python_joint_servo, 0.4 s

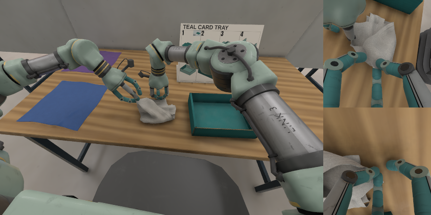R joints 99 -12 -117 50 -90 89 -106, 569 98 814, 1 0 -100, 72 -70 1, 11, tips 0 -4 145, 24 13 146, -7 6 145. L joints 88 58 -84 107 -85 77 -106, 468 176 897, 1 -63 -78, -62 -61 49, 16, tips 0 6 145, 26 -15 147, -10 -6 146. Torso joints 245. Base. Head 9 49. Camera 103 14 1278, 65 10 -75, 15 -99 0
right.servo_j([1.732, -0.211, -2.040, 0.868, -1.578, 1.549, -1.842])
right.gripper.move(0.011)
right.move_thumb(0.000, -0.004, 0.145)
right.move_index(0.024, 0.013, 0.146)
right.move_middle(-0.007, 0.006, 0.145)
left.servo_j([1.527, 1.017, -1.465, 1.872, -1.487, 1.340, -1.851])
left.gripper.move(0.016)
left.move_thumb(0.000, 0.006, 0.145)
left.move_index(0.026, -0.015, 0.147)
left.move_middle(-0.010, -0.006, 0.146)
torso.move(0.245)
base.move(0.000, 0.000, 0.000)
head.move(0.149, 0.849)

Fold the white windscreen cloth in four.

right.servo_j([1.757, -0.196, -2.034, 0.895, -1.572, 1.562, -1.839])
right.gripper.move(0.000)
right.move_thumb(0.000, -0.001, 0.143)
right.move_index(0.024, 0.014, 0.146)
right.move_middle(-0.001, 0.000, 0.142)
left.gripper.move(0.001)
left.move_thumb(0.000, 0.001, 0.143)
left.move_middle(-0.002, -0.001, 0.142)
head.move(0.152, 0.850)
